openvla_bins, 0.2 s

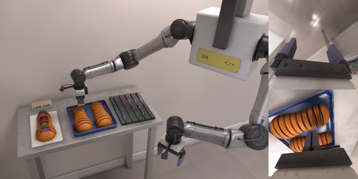R -330 75 1428, -3 85 52, -26 -51 82, 2. L 166 307 1069, -4 86 52, -79 -34 51, 94. Camera 917, 4 -85 -52

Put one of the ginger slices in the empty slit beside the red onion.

120 132 123 129 111 118 8 128 128 128 128 128 128 255
